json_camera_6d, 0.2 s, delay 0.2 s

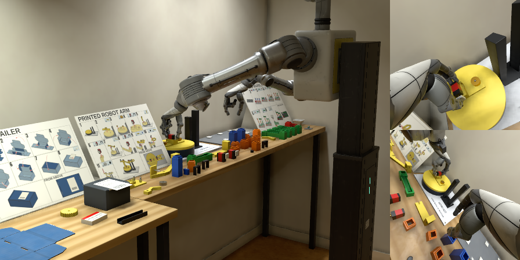R 188 -85 2525, 1 98 20, -99 -2 14, 20, tips 14 25 134, 17 76 135, 7 47 80, -11 43 71. L -104 23 2419, 2 98 20, 81 10 -57, 45, tips 14 -20 134, 26 -81 135, 7 -82 135, -11 -47 60. Base. Camera 604, 0 -98 -20
{"right": {"position": [0.188, -0.085, 2.525], "rotation": [-0.145, 0.195, -0.970, -0.989, -0.023, 0.143], "gripper": 0.020, "thumb": [0.014, 0.025, 0.134], "index": [0.017, 0.076, 0.135], "middle": [0.007, 0.047, 0.080], "ring": [-0.011, 0.043, 0.071]}, "left": {"position": [-0.104, 0.023, 2.419], "rotation": [0.582, -0.177, 0.794, 0.813, 0.100, -0.574], "gripper": 0.045, "thumb": [0.014, -0.020, 0.134], "index": [0.026, -0.081, 0.135], "middle": [0.007, -0.082, 0.135], "ring": [-0.011, -0.047, 0.060]}, "base": [0.000, 0.000, 0.000]}

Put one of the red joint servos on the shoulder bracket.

{"right": {"position": [0.188, -0.085, 2.525], "rotation": [-0.145, 0.194, -0.970, -0.989, -0.023, 0.143], "gripper": 0.020, "thumb": [0.014, 0.025, 0.134], "index": [0.017, 0.076, 0.135], "middle": [0.007, 0.047, 0.080], "ring": [-0.011, 0.043, 0.070]}, "left": {"position": [-0.104, 0.025, 2.419], "rotation": [0.583, -0.177, 0.793, 0.812, 0.099, -0.575], "gripper": 0.048, "thumb": [0.014, -0.019, 0.134], "index": [0.026, -0.083, 0.135], "middle": [0.007, -0.083, 0.135], "ring": [-0.011, -0.046, 0.061]}, "base": [0.000, 0.000, 0.000]}
